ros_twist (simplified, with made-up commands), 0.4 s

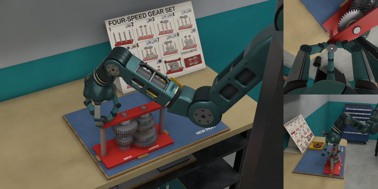R 240 464 175, 0 0 -100, -57 -82 0, 23, tips 0 -18 152, 21 12 152, -14 8 151. Base. Camera -778 336 989, 82 0 -58, 2 -100 2

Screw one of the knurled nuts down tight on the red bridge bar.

twist: {linear: {x: 0.002, y: 0.000, z: -0.001}, angular: {x: -0.01, y: 0.00, z: -0.94}}
gripper: {position: 0.007}
thumb: {thumb_x: 0.000, thumb_y: 0.014, thumb_z: -0.011}
index: {index_x: -0.015, index_y: -0.009, index_z: -0.018}
middle: {middle_x: 0.013, middle_y: -0.009, middle_z: -0.017}
cmd_vel: {linear: {x: 0.000, y: 0.000}, angular: {z: 0.000}}
